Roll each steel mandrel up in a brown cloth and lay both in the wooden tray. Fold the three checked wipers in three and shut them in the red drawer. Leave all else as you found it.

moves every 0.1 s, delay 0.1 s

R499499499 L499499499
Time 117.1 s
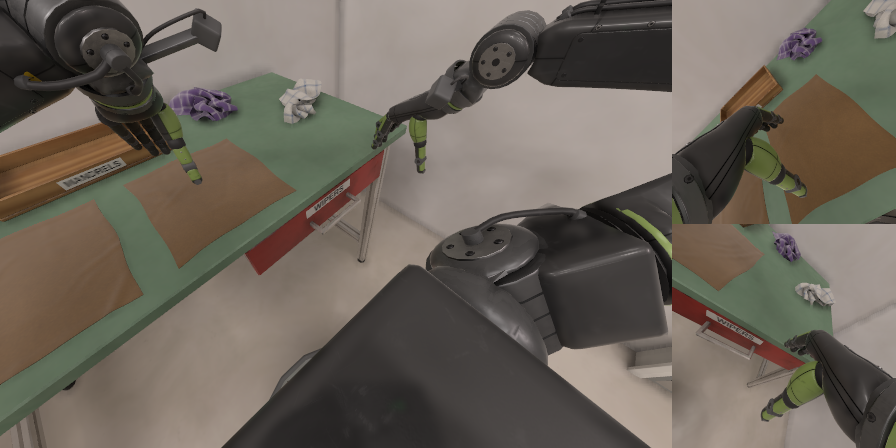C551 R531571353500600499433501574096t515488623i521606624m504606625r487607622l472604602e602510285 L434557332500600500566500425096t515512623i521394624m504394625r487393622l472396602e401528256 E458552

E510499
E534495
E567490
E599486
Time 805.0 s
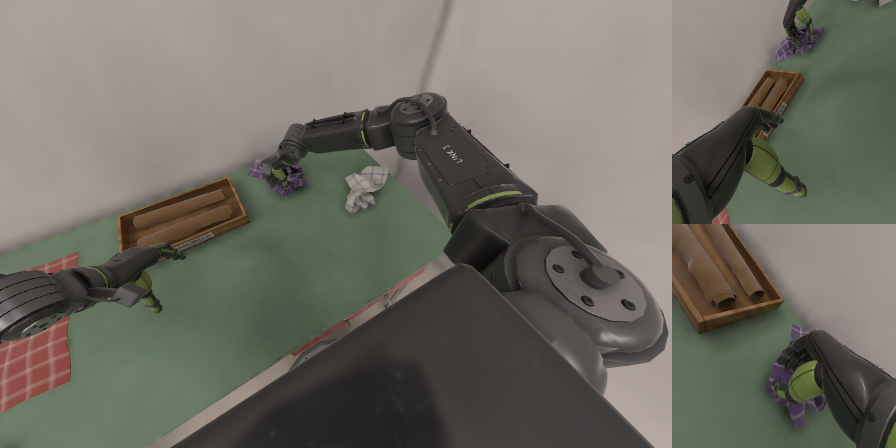C554 R450635385500600500416500554026t515526625i521567626m504567625r488568622l472569609e536557344 L407619298500600501501501400096t515512623i521394624m504394626r487393622l472396602e369552208 E470555

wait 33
R501502499
R501505499
R502507499
R502507500
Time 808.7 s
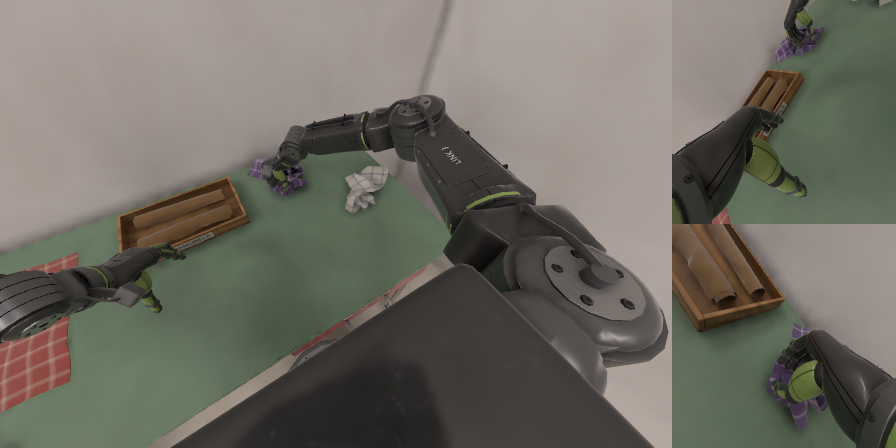C554 R450637385500600500416500554026t515526625i521567626m504567625r488568622l472569609e536558343 L407619298500600500501500400096t515512623i521394624m504394626r487393622l472396602e369552208 E470555

R501508500
R501509499
R501508499
R501508499
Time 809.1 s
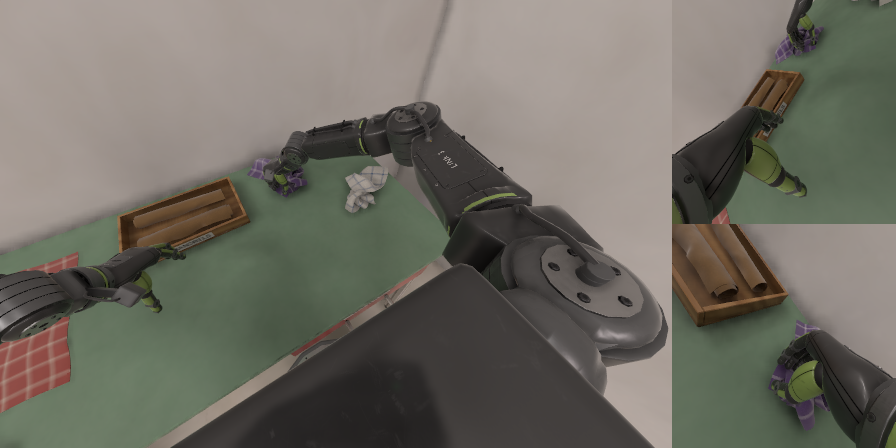C554 R451641385500600500416500554026t515526625i521567626m504567625r488568622l472569609e535561343 L407619298500600500501500400096t515512623i521394624m504394626r487393622l472396602e369552208 E470555

R502507499
R502505500
R502502500
hold
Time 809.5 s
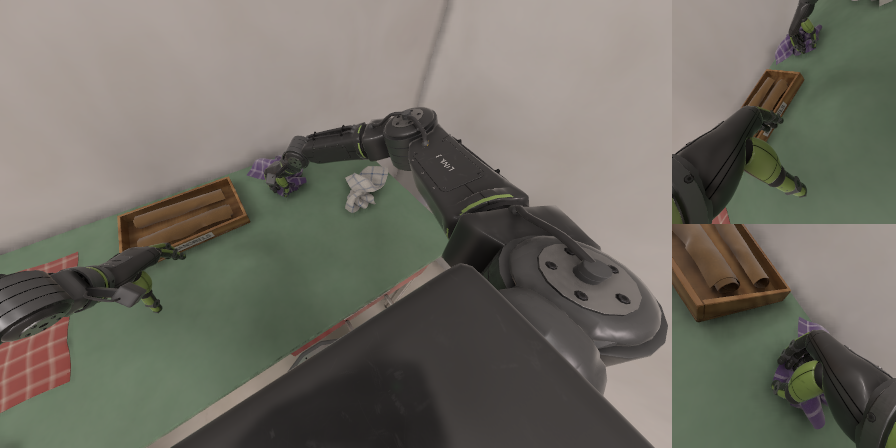C554 R451643385500600500416500554026t515526625i521567626m504567625r488568621l472569609e534563343 L407619298500600501501501400096t515512623i521394624m504394626r487393622l472396602e369552208 E470555

hold
hold
Rr499500500
hold
hold
R501500499r500500501
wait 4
Rr500501500
hold
hold
Rr501501500
hold
Rr501502500
hold
Rr500501501
hold
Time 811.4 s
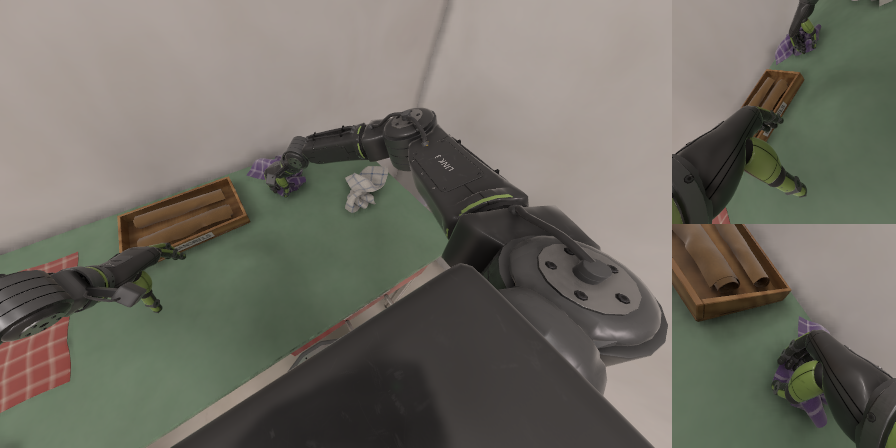C554 R451644385500600500416500554026t515526625i521567626m504567625r488568622l472569609e534563343 L407619298500600501501501400096t515512623i521394624m504394626r487393622l472396602e369552209 E470555

Rm500501500r499500501
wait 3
Rt500506500i500494500m500495500r500494500l500495500
hold
Rt500505500i500494500m500495500r500494500l500495500
Rt500505500i500494500m500495500r500494500l500495500
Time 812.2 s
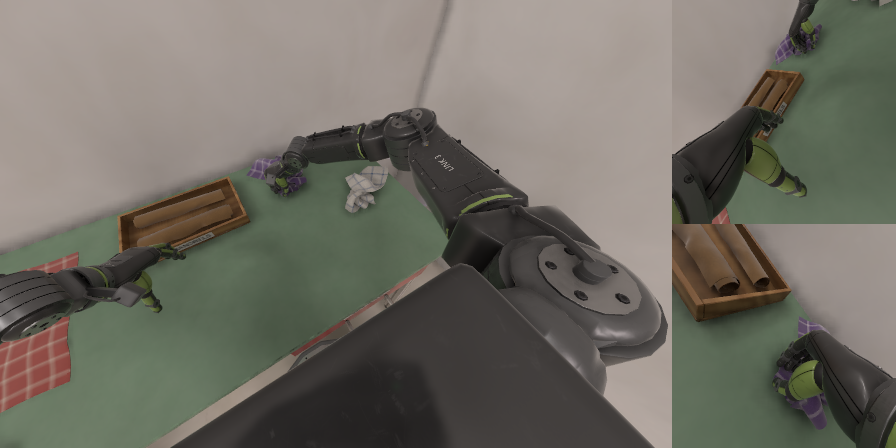C554 R451644385500600500416500554016t515531625i521562626m504563625r488563622l472565609e534563343 L407619298500600501501501400096t515512623i521394624m504394626r487393622l472396602e369552209 E470555

Rt500505500i500494500m500495500r500494500l500495500
Rt500505500i500493500m500495500r500494500l500495500
Rt500505500i500493500m500495500r500494500l500495500
Rt500505500i500493499m500495500r500494500l500495500
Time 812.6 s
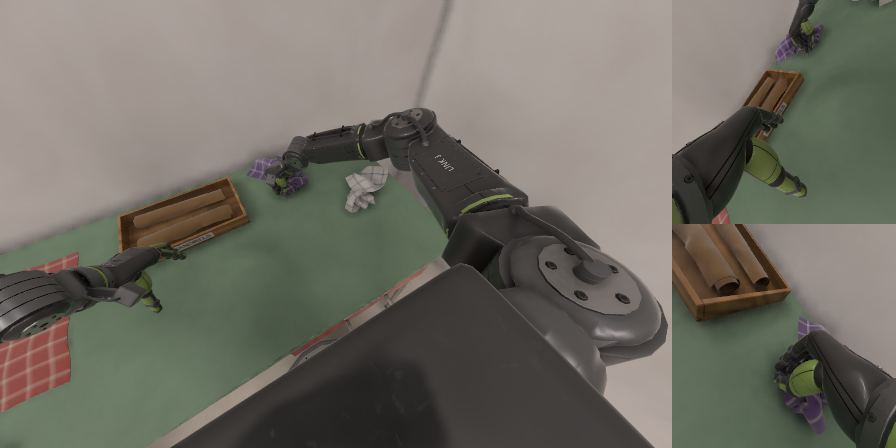C554 R451644385500600500416500554004t515537625i521555626m504557625r487556622l472559609e534563343 L407619298500600501501501400096t515512623i521394624m504394626r487393622l472396602e369552209 E470555

Rt500506500i500493498m500495500r500494500l500495500
Rt500508499m500495500r500494499l500494500
Rt500506499m500494499l501494500
Rt501503498i499498499m500494499
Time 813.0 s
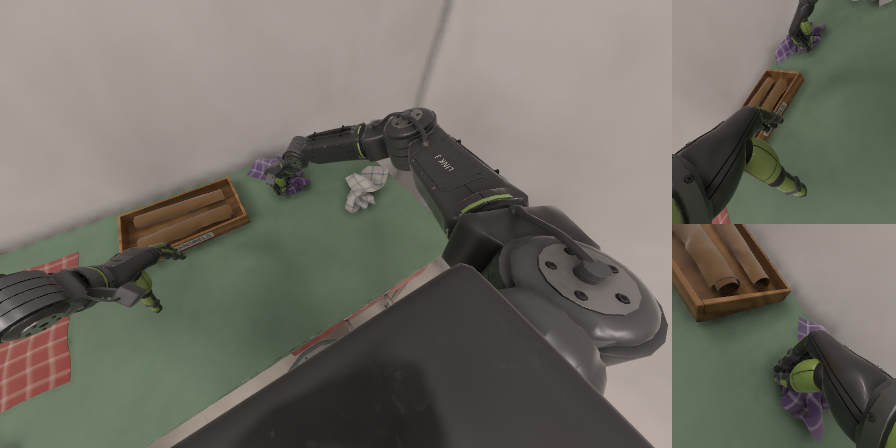C554 R450643385500600500416500554000t514539626i522551626m504552626r487549622l472552609e534563343 L407619298500600501501501400096t515512623i521394624m504394626r487393622l472396602e369552209 E470555

Rt502513496i499494498m500497498r500499500
Rt503523491i498490496m501495497
Rt504532485i498484493m501493496
Rt504531484m501492495
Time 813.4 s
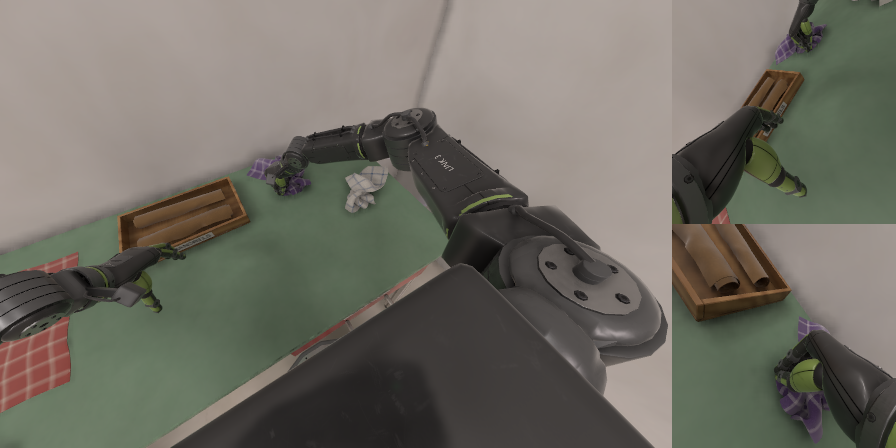C554 R451644385500600500416500554000t515542625i520550625m504551626r487547621l473549609e534563343 L407619298500600500501500400096t515512623i521394624m504394626r487393622l472396602e369552209 E470555

hold
Rt505530485
Rm501491496
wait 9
R502496498
R503491497
R504487496
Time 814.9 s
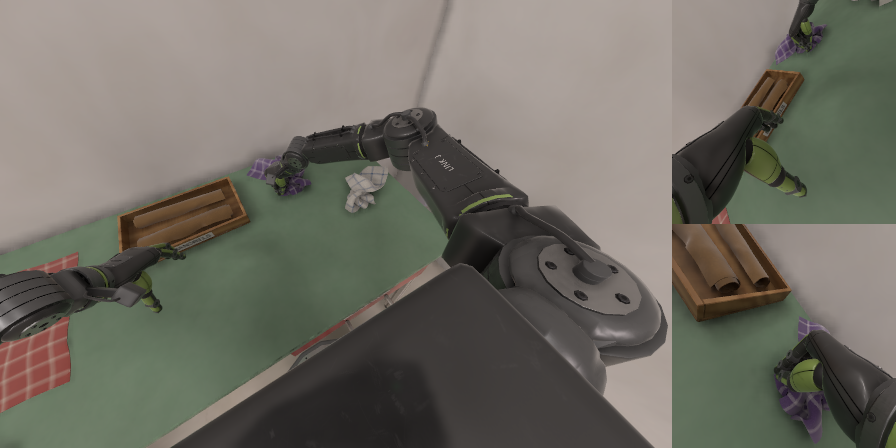C554 R451643385500600500416500554000t514544624i521549625m503552625r487547621l473549609e534563343 L407619298500600500501500400096t515512623i521394624m504394626r487393622l472396602e369552208 E470555

R504485496
R504484495e504488502
R504483495
R504483495
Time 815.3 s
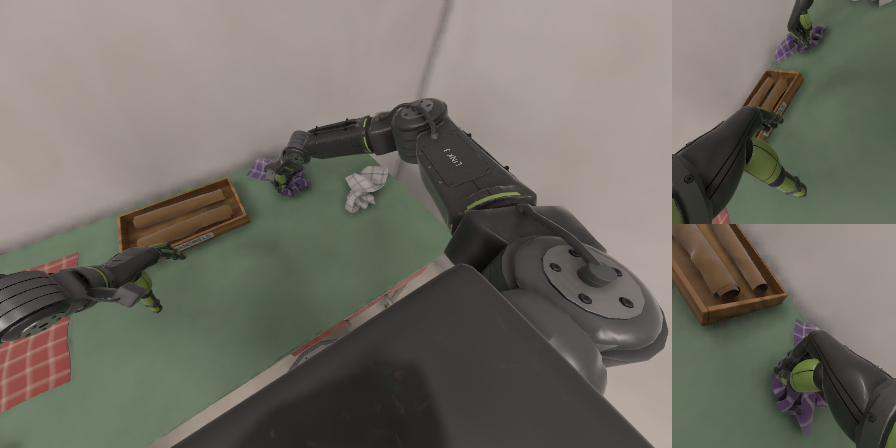C554 R452638383500600500416500554000t514544624i521549625m503552626r487547621l473549609e537558344 L407619298500600501501500400096t515512623i521394624m504394626r487393622l472396602e369552208 E470555

R504484495
R504484495
R503484496
R503487496
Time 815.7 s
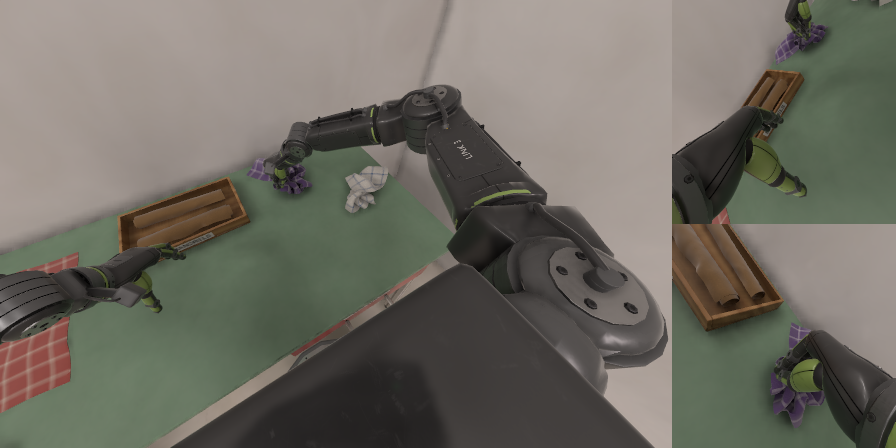C554 R453631382500600500416500554000t514544624i521549625m503552626r487547621l473549609e541554344 L407619298500600500501500400096t515512623i521394624m504394626r487393622l472396602e369552208 E470555

R503489496
R503493498
hold
R501499499
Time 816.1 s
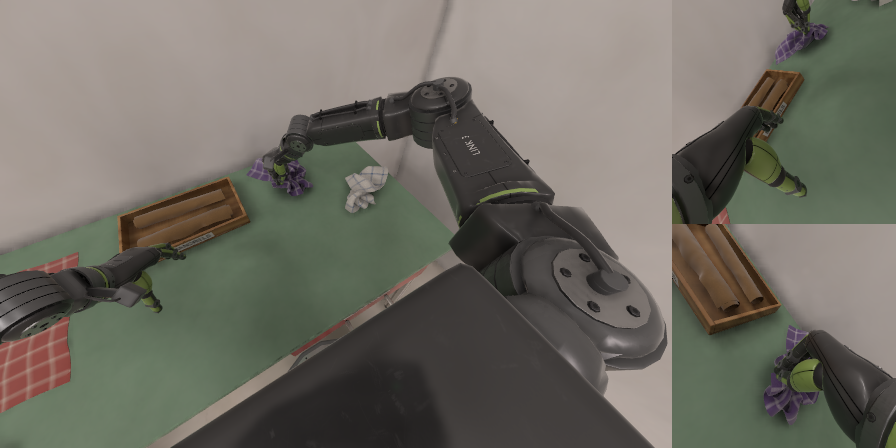C554 R454627381500600500416500554000t514544624i521549625m503552626r487547621l473549609e543552344 L407619298500600500501500400096t515512623i521394624m504394626r487393622l472396602e369552208 E470555

hold
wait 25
R501498499
R501490500502500501500
R501481501504500502500
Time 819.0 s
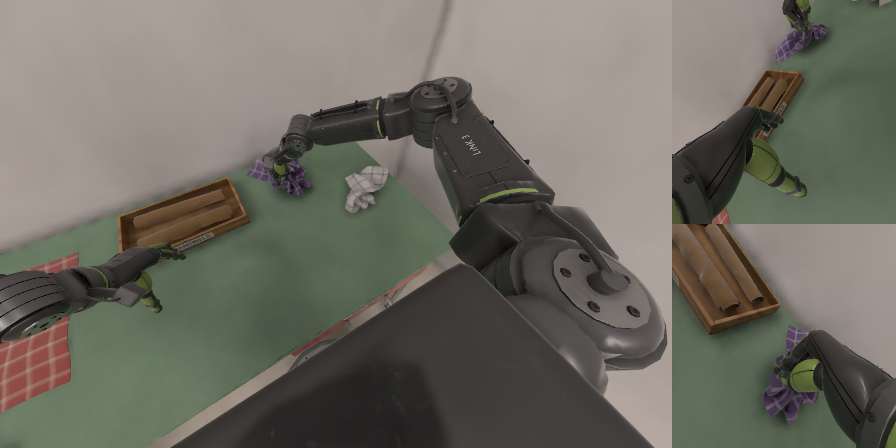C554 R454627381500600500416500554000t514544624i521549625m503552626r487547621l473549609e543551344 L407619298500600500501500400096t515512623i521394624m504394626r487393622l472396602e369552208 E470555

R502476502505500503500
R502475501505500503500e507487500
R501473501505499503500
R502472501505500503500
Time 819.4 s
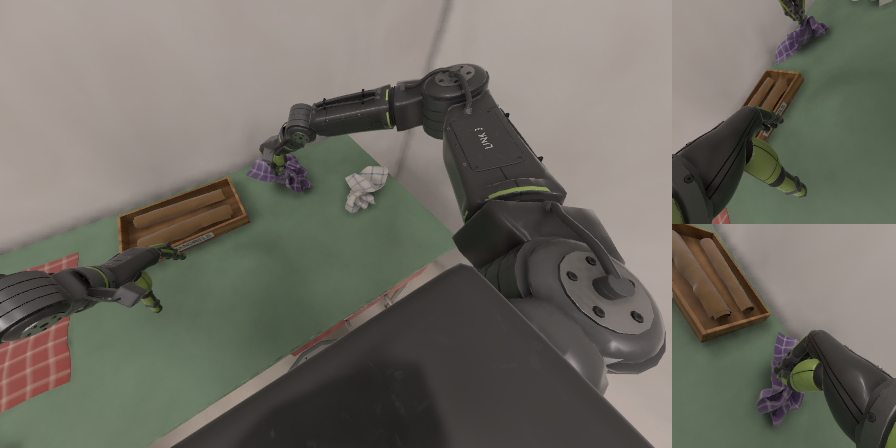C554 R454616382496600507416493554000t514544624i521549625m503552626r487547621l473549609e546547344 L407619298500600500501500400096t515512623i521394624m504394626r487393622l472396602e369552208 E470555

R502471501506500503500
R502469501506500504500
R503468500506500504500
R503467500506500504500e511487497
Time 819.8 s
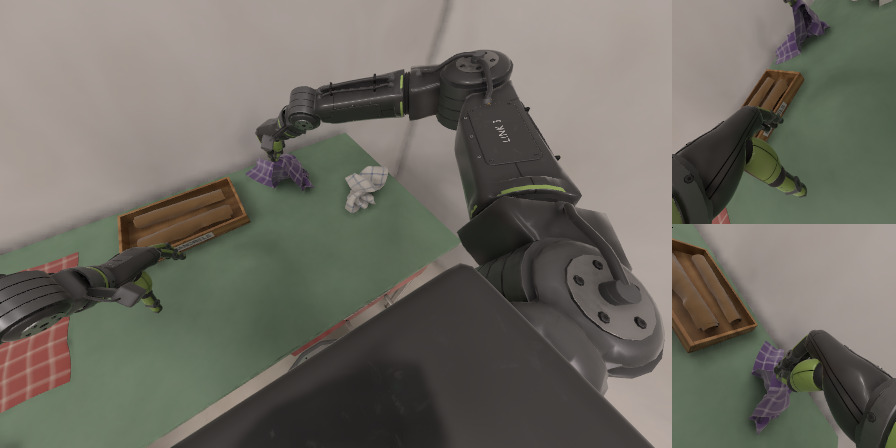C554 R454604383491598516417483553000t514544624i521549625m503552626r487547621l473549609e551542343 L407619298500600500501500400096t515512623i521394624m504394626r487393622l472396602e369552208 E470555

R503466500507500504500e509487497
R503465499507500504500e510489497
R503465498508500504500e511491497
R503465498509500505500e511492497
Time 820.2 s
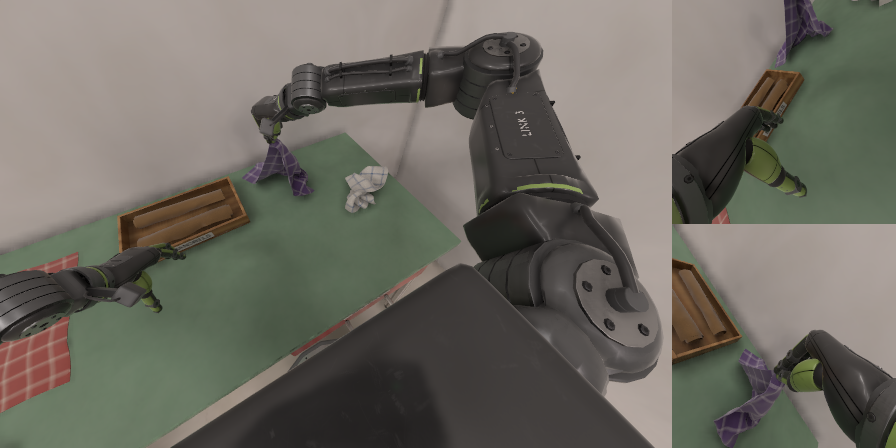C554 R455591384486596525418474551000t514544624i521549625m503552626r487547621l473549609e556537342 L407619298500600500501500400096t515512623i521394624m504394626r487393622l472396602e369552209 E470555

R504465498509500506500
R504464497509500506500
R505465496510500505500
R505465496510500505500
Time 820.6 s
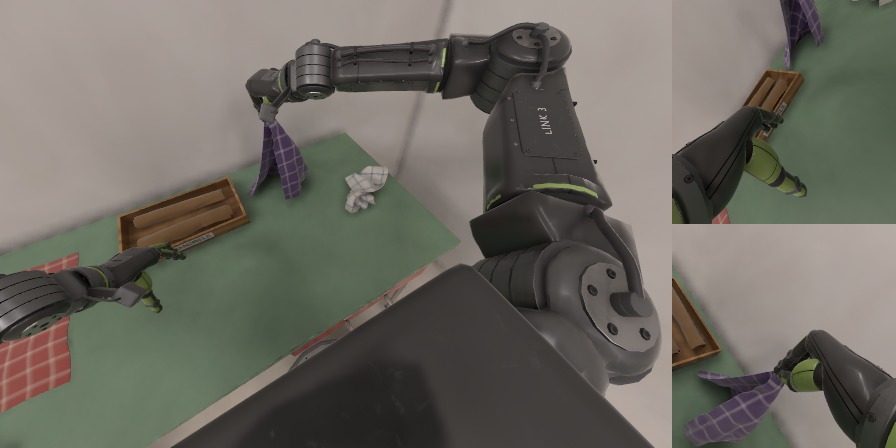C554 R456576384478590538421461547000t514544624i521549625m503552626r487547621l473549609e562534340 L407619298500600500501500400096t515512623i521394624m504394626r487393622l472396602e369552209 E470555

R504465496510500506500
R505465495510500506500e510495496
R505466494509500506500
R505466494509500506500
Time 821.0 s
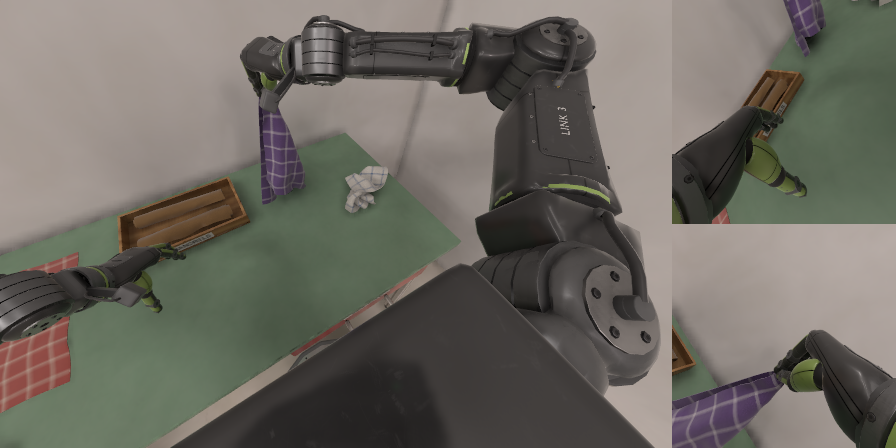C554 R457561383471581551424448540000t514544624i521549625m503552626r487547621l473549609e567533339 L407619298500600500501500400096t515512623i521394624m504394626r487393622l472396602e369552209 E470555

R506468494509500505500
R506469494509500505500
R505470494509500505500
R505470493509500505500e506496497
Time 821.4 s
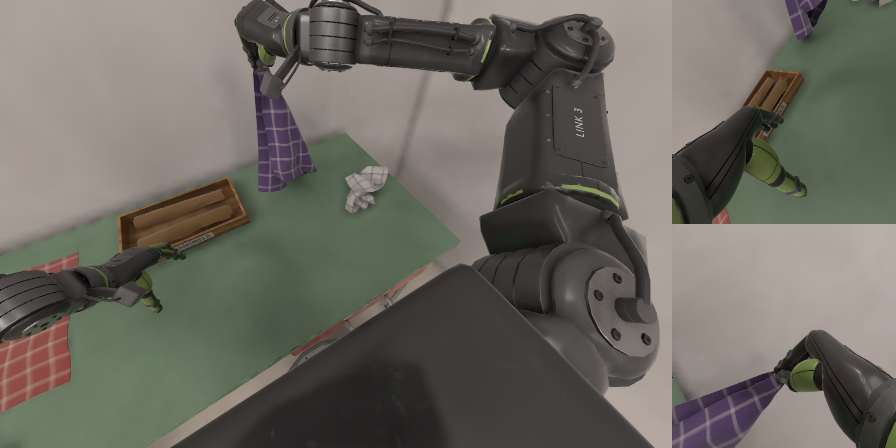C554 R459546381465571561429437532000t514544624i521549625m503552626r487547621l473549609e571532337 L407619298500600500501500400096t515512623i521394624m504394626r487393622l472396602e369552209 E470555

R506472493508500505500
R505474492507500504500
R505475493507500504500
R505476493507500504500
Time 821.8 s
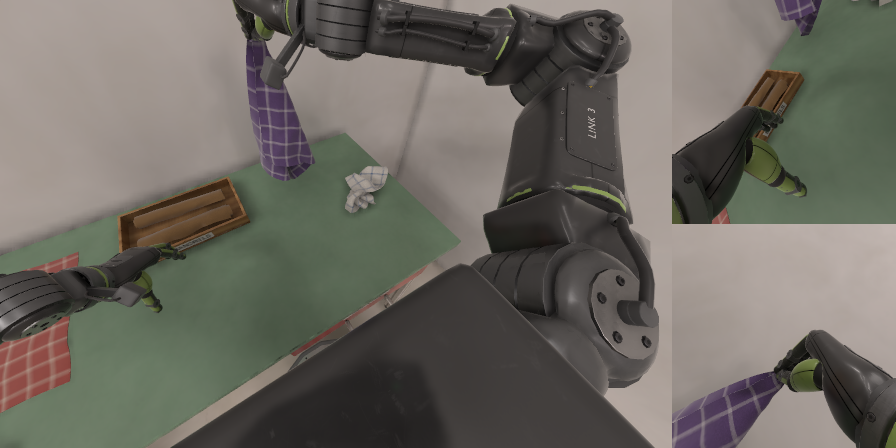C554 R461532378459559570434428523000t514544624i521549625m503552626r487547621l473549609e573531336 L407619298500600500501500400096t515512623i521394624m504394626r487393622l472396602e369552209 E470555

R505479494507500504500
R504481495506500503500
R503489496503500502500
hold
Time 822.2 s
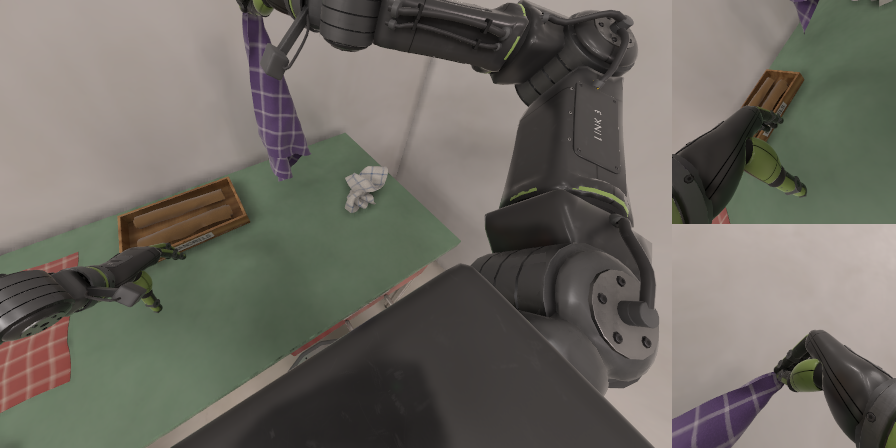C554 R462524377457550575438423516000t514544624i521549625m503552626r487547621l473549609e575531335 L407619298500600500501500400096t515512623i521394624m504394626r487393622l472396602e369552209 E470555

hold
R500499499
hold
hold
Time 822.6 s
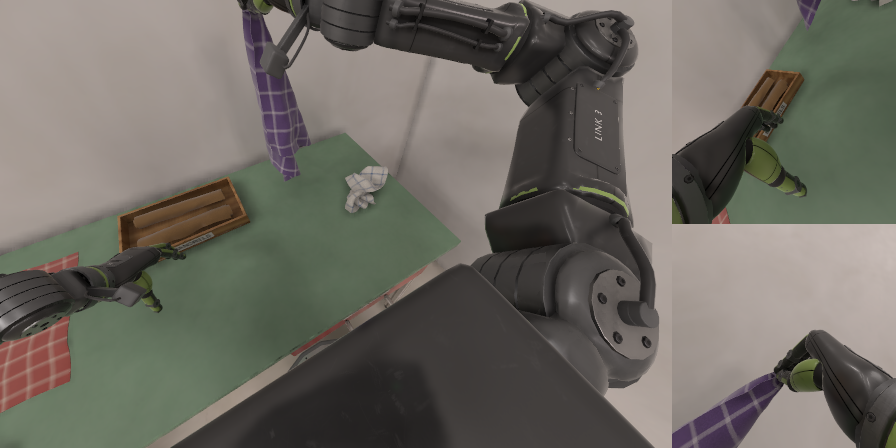C554 R462524376456550575438423516000t514544624i521549625m503552626r487547621l473549609e575531335 L407619298500600500501500400096t515512623i521394624m504394626r487393622l472396602e369552209 E470555

hold
hold
hold
hold
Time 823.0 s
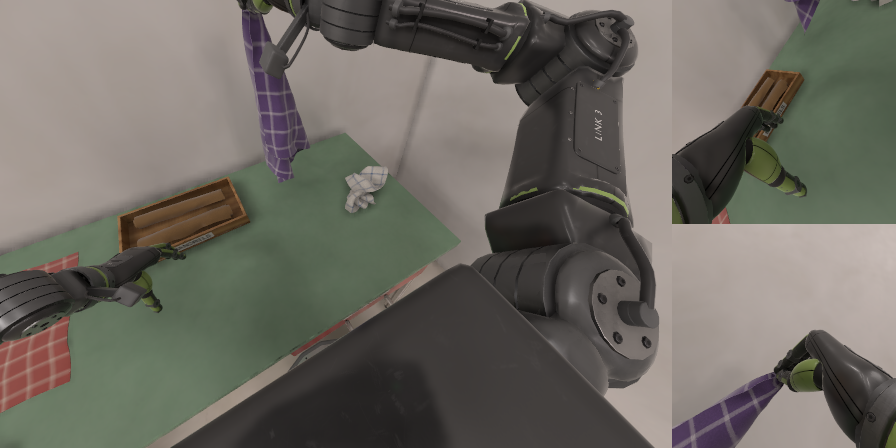C554 R462524376456550575438423516000t514544624i521549625m503552626r487547621l473549609e575531335 L407619298500600500501500400096t515512623i521394624m504394626r487393622l472396602e369552209 E470555

hold
hold
hold
hold
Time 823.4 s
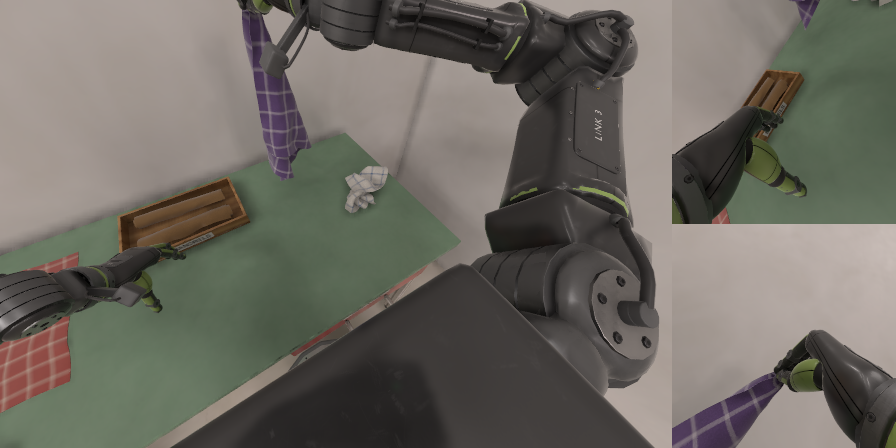C554 R462524376456550575438423516000t514544624i521549625m503552626r487547621l473549609e575531335 L407619298500600500501500400096t515512623i521394624m504394626r487393622l472396602e369552209 E470555

hold
hold
hold
hold
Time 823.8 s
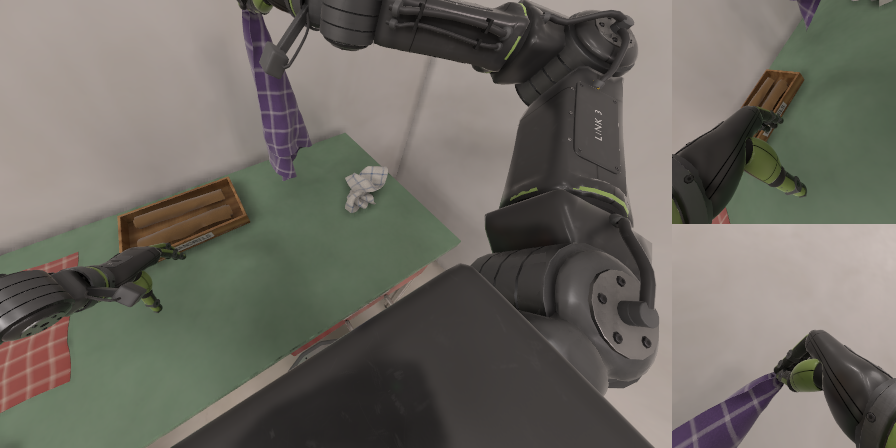C554 R462524376456550575438423516000t514544624i521549625m503552626r487547621l473549609e575531335 L407619298500600500501500400096t515512623i521394624m504394626r487393622l472396602e369552209 E470555

hold
hold
hold
hold
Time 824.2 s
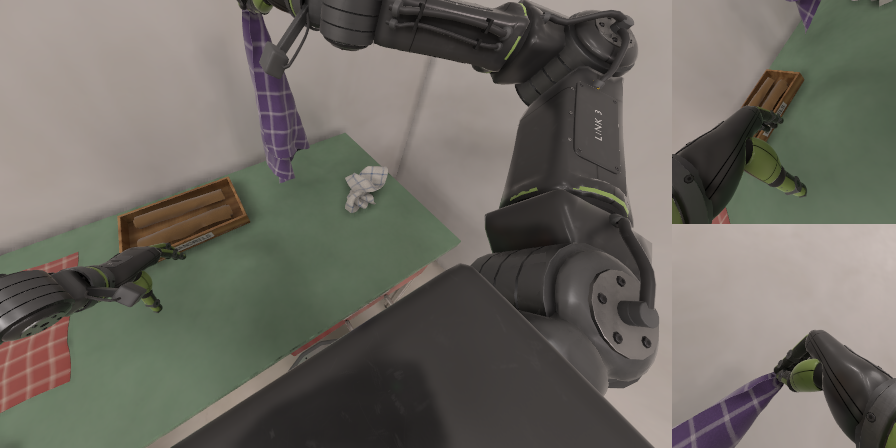C554 R462524376456550575438423516000t514544624i521549625m503552626r487547621l473549609e575531335 L407619298500600500501500400096t515512623i521394624m504394626r487393622l472396602e369552209 E470555

hold
hold
hold
hold
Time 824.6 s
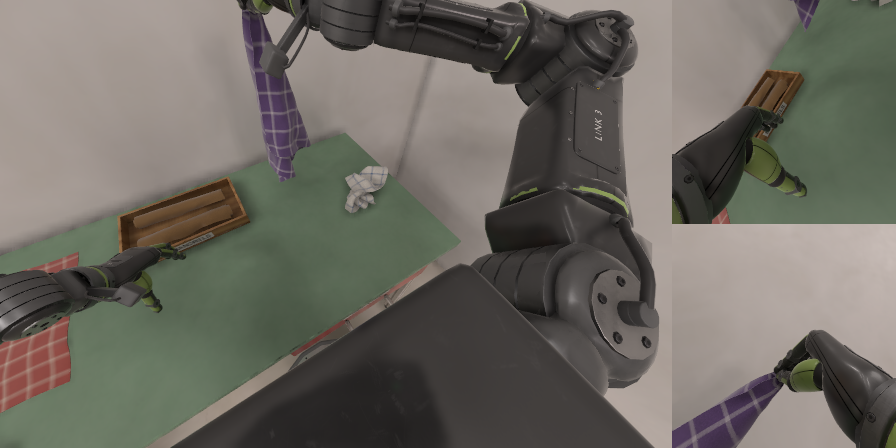C554 R462524376456550575438423516000t514544624i521549625m503552626r487547621l473549609e575531335 L407619298500600500501500400096t515512623i521394624m504394626r487393622l472396602e369552209 E470555

hold
hold
hold
hold
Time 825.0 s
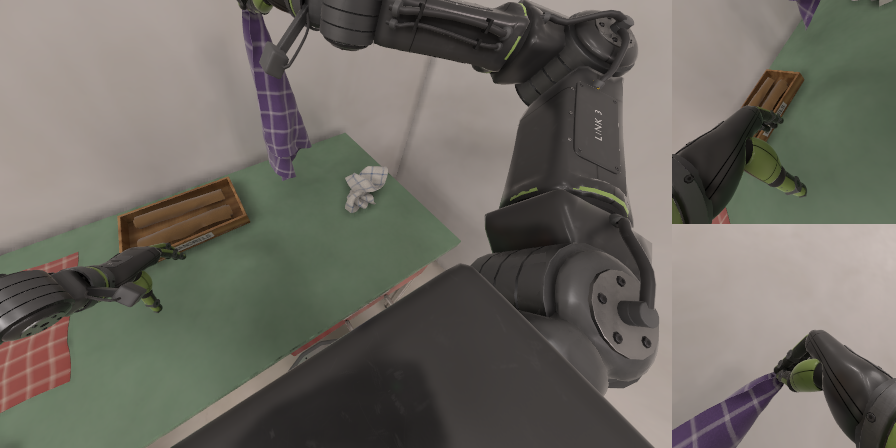C554 R462524376456550575438423516000t514544624i521549625m503552626r487547621l473549609e575531335 L407619298500600500501500400096t515512623i521394624m504394626r487393622l472396602e369552209 E470555

hold
hold
hold
hold
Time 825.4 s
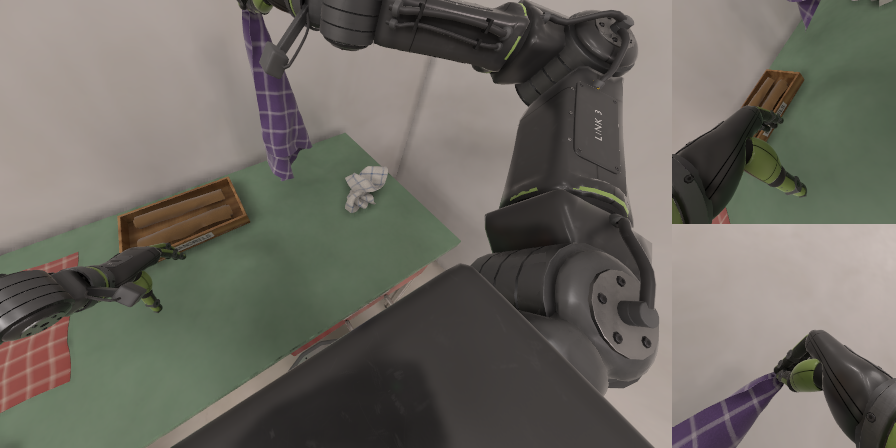C554 R462524376456550575438423516000t514544624i521549625m503552626r487547621l473549609e575531335 L407619298500600500501500400096t515512623i521394624m504394626r487393622l472396602e369552209 E470555

hold
hold
hold
hold
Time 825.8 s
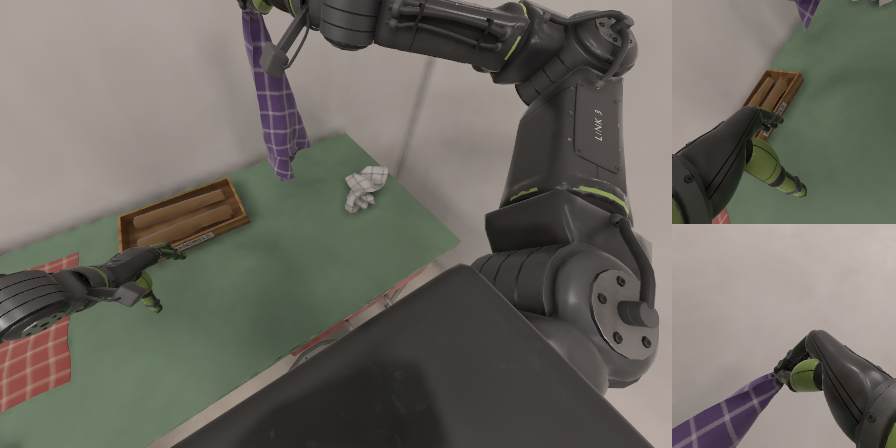C554 R462524376456550575438423516000t514544624i521549625m503552626r487547621l473549609e575531335 L407619298500600500501500400096t515512623i521394624m504394626r487393622l472396602e369552209 E470555

hold
hold
hold
hold
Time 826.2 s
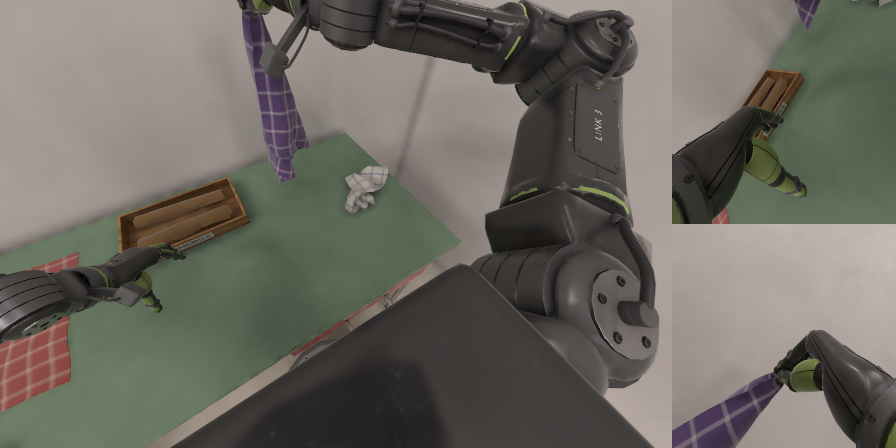C554 R462524376456550575438423516000t514544624i521549625m503552626r487547621l473549609e575531335 L407619298500600500501500400096t515512623i521394624m504394626r487393622l472396602e369552209 E470555

hold
hold
hold
hold
